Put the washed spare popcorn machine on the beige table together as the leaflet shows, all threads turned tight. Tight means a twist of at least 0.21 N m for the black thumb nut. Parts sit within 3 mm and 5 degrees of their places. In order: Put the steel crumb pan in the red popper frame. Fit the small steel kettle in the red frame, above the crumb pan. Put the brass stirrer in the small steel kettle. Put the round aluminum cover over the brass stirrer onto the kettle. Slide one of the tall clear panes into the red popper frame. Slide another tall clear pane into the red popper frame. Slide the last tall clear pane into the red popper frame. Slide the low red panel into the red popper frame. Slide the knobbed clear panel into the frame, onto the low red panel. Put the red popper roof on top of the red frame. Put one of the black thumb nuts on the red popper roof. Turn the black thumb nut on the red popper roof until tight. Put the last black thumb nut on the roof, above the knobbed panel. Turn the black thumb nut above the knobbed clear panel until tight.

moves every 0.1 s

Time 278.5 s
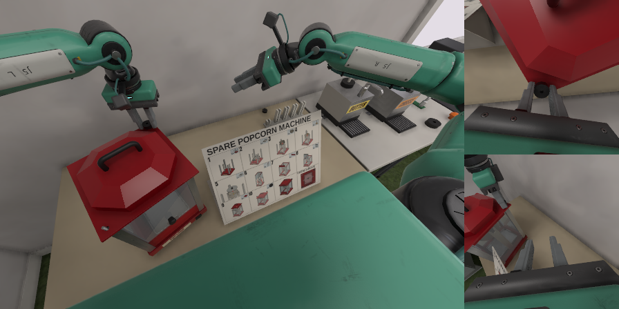C554 R503576368420557516520501598030e633553324 L440594343500600500400500496026e374531278 E476554

L500500498500552500500e500507502
L500500498500548500500
L500500498500530500500
L500500498500511500500
hold
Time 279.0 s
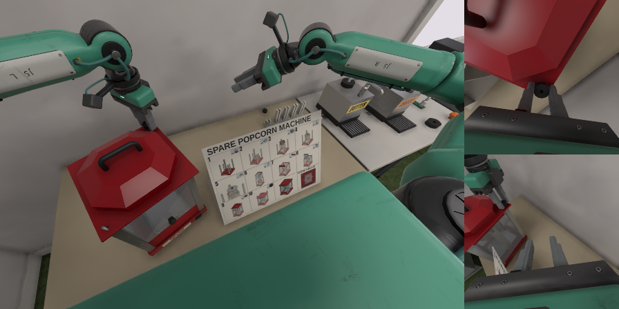C554 R503576368420557516520501598030e633553324 L440594343500600500414500550026e373534279 E476554

hold
L499500498500492500510
L499500498500481500500
L500500498500465500500
L500499498500452500500e503493501
